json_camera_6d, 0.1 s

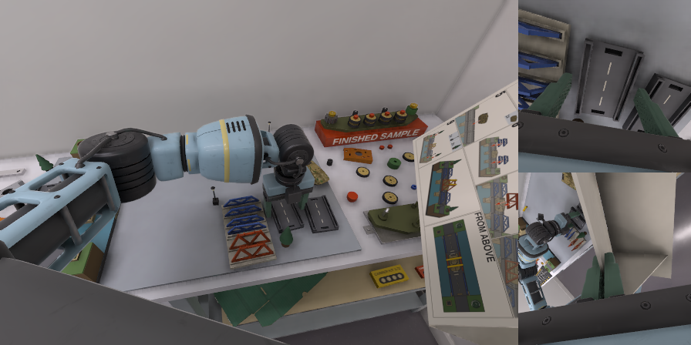R 461 -63 266, -48 46 75, 81 57 16, 3. L 68 94 632, 1 70 72, 96 -19 18, 82. Base. Head 15 46. Camera 1404, 0 -69 -72
{"right": {"position": [0.461, -0.063, 0.266], "rotation": [0.346, -0.681, 0.645, 0.808, 0.566, 0.164], "gripper": 0.003}, "left": {"position": [0.068, 0.094, 0.632], "rotation": [-0.263, -0.690, 0.675, 0.965, -0.193, 0.179], "gripper": 0.082}, "base": [0.000, 0.000, 0.000], "head": [0.262, 0.803]}

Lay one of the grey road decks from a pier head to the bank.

{"right": {"position": [0.461, -0.063, 0.266], "rotation": [0.346, -0.682, 0.645, 0.806, 0.567, 0.167], "gripper": 0.003}, "left": {"position": [0.068, 0.102, 0.639], "rotation": [-0.271, -0.688, 0.673, 0.963, -0.199, 0.184], "gripper": 0.082}, "base": [0.000, 0.000, 0.000], "head": [0.262, 0.803]}
